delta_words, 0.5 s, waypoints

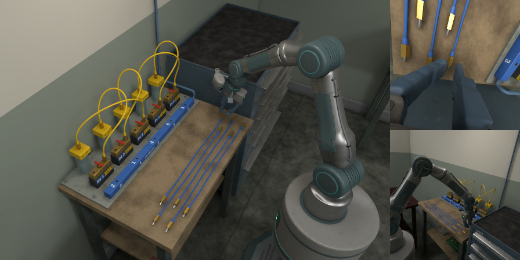R 156 1001 1156, -20 97 12, -86 -23 46, 19. Base. Camera 1051, 2 70 71, 100 -3 0

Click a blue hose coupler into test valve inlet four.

R left 9 down 41 near 12 tipaway 0 open 1 B500500500
